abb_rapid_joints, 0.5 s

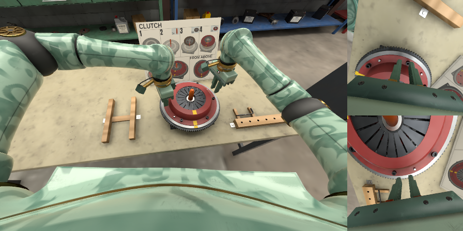R joints 61 28 -50 89 110 -139 -17, 519 -189 106, 0 0 -100, 91 42 0, 19. L joints 94 20 -102 100 114 -93 41, 439 48 103, 0 0 -100, 93 38 0, 20. Torso joints 349. Base. Camera 128 1 528, 49 1 -87, 2 -100 0
T_ROB_R: MoveAbsJ [61.2,28.0,-50.0,89.4,110.3,-138.5,-17.0], vmax, fine, tool0;
T_ROB_R: g_MoveTo 19.2;
T_ROB_L: MoveAbsJ [94.4,20.1,-101.6,100.0,113.6,-93.2,40.6], vmax, fine, tool0;
T_ROB_L: g_MoveTo 19.9;
Set_torso [349.0];
Set_base [0.0,0.0,0.0];

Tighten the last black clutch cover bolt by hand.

T_ROB_R: MoveAbsJ [63.8,14.5,-44.8,71.2,98.4,-137.7,-57.1], vmax, fine, tool0;
T_ROB_L: MoveAbsJ [97.4,16.2,-105.8,110.0,111.8,-89.3,77.5], vmax, fine, tool0;
Set_torso [350.4];
Set_base [0.0,-0.1,0.0];
